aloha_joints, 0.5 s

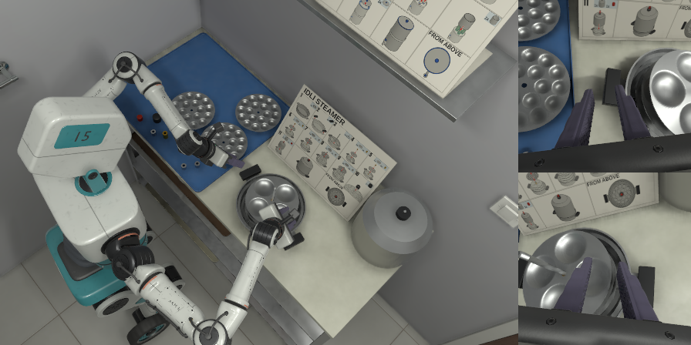R joints 126 78 -117 112 -89 56 46, 537 -333 985, 59 24 -77, -6 -94 -34, 38. L joints 116 8 -105 102 -104 68 113, 514 -63 969, 58 -14 -80, 15 -95 28, 32. Torso joints 289. Base. Camera 55 -707 2394, 31 35 -88, 82 -57 6
[2.028, 0.138, -1.833, 1.775, -1.821, 1.187, 1.977, 0.25, 2.197, 1.360, -2.041, 1.958, -1.553, 0.978, 0.794, 0.30, 0.289, 0.000, 0.000, 0.000]

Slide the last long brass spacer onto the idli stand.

[2.098, 0.269, -1.902, 2.031, -1.747, 1.395, 2.263, 0.25, 2.196, 1.360, -2.042, 1.959, -1.555, 0.976, 0.796, 0.30, 0.290, 0.000, 0.000, 0.000]
